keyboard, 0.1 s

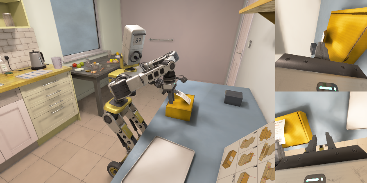R 195 413 765, 16 98 -8, -42 0 -91, 30. L 271 441 936, 85 34 -40, -31 94 14, 0. Base. Camera 1434, -1 42 91, 100 2 0

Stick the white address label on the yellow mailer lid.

-
